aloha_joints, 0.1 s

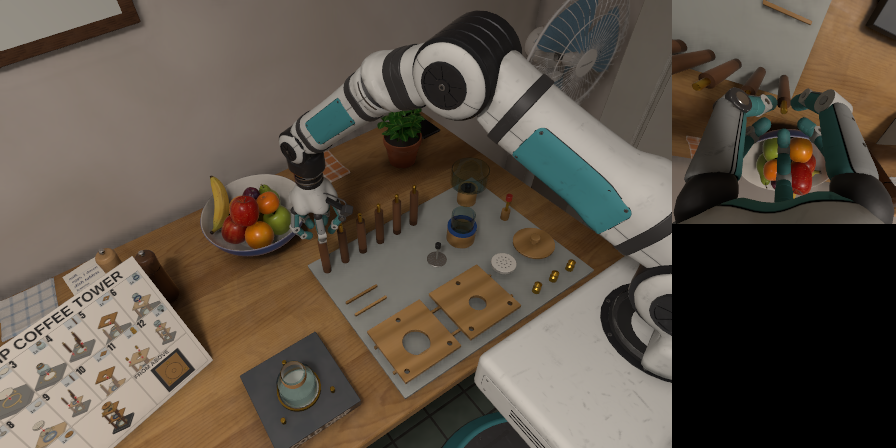R joints -18 55 77 0 47 -36, 668 198 168, 0 0 -100, 58 81 0, 37, tips 0 -27 147, 25 -8 147, 15 21 146, -16 21 147, -25 -8 147. Torso joints 778. Base. Camera -6 464 949, 62 -29 -73, -51 -85 -10
[-0.312, 0.962, 1.349, 0.002, 0.827, -0.636, 0.24, 0.000, -0.027, 0.147, 0.025, -0.008, 0.147, 0.015, 0.021, 0.146, -0.016, 0.021, 0.147, -0.025, -0.008, 0.147, 0.778, 0.000, 0.000, 0.000]

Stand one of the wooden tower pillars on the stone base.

[-0.312, 1.012, 1.331, 0.001, 0.796, -0.636, 0.24, 0.000, -0.027, 0.147, 0.026, -0.008, 0.147, 0.016, 0.022, 0.147, -0.016, 0.022, 0.147, -0.025, -0.008, 0.147, 0.778, 0.000, 0.000, 0.000]
